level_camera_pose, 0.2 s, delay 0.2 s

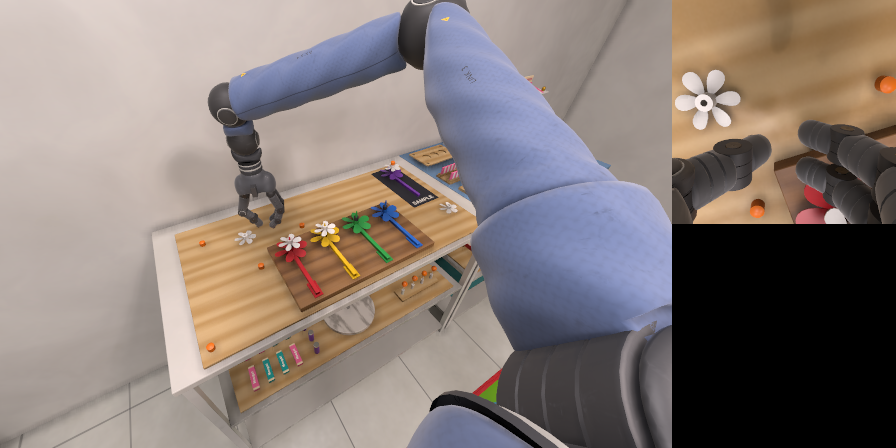R -220 563 656, 4 100 0, 99 -4 16, 19, tips 0 -21 177, 15 20 178, -15 20 178. Base. Head -28 41. Camera 659, 0 66 75, 100 0 0
R445641414504600500599496516019t500500500i500500500m500500500 B500500500 E500500

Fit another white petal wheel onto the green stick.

R425649415505600500599495511019i500501500
